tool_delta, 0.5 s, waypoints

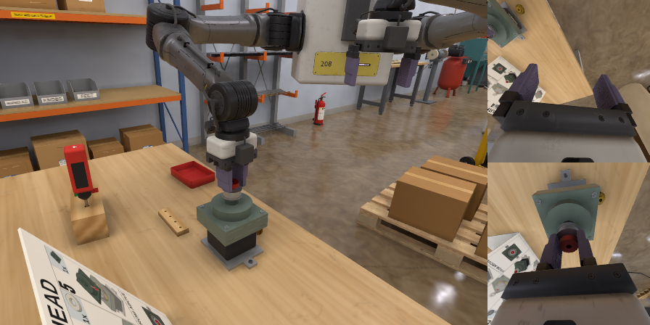R -19 288 549, 0 100 0, 74 0 67, 29. L 263 74 582, 0 100 0, 100 0 -1, 94. Base. Camera 467, 1 41 91, 100 -2 0

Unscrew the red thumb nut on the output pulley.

R499501500500500374472 L500500500 B500500500
